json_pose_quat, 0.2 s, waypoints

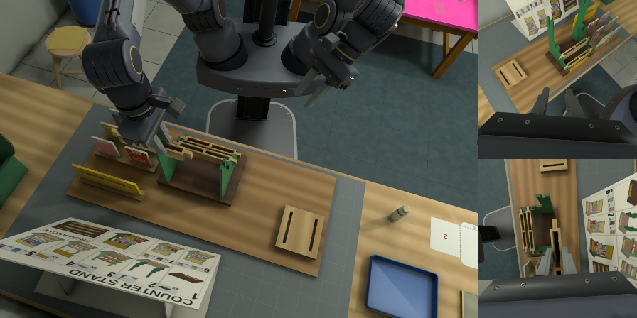R 563 -240 275, 6 20 -98, 97 -25 0, 17. L 410 71 274, 30 -47 -83, -84 -54 0, 31. Base. Camera 914 -93 874, -48 2 -88, -4 100 5
{"right": {"position": [0.563, -0.240, 0.275], "rotation": [0.063, -0.787, -0.608, -0.084], "gripper": 0.017}, "left": {"position": [0.410, 0.071, 0.274], "rotation": [0.140, 0.838, -0.460, 0.257], "gripper": 0.031}, "base": [0.000, 0.000, 0.000]}

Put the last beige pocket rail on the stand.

{"right": {"position": [0.530, -0.202, 0.280], "rotation": [0.065, -0.787, -0.609, -0.083], "gripper": 0.000}, "base": [0.000, 0.000, 0.001]}
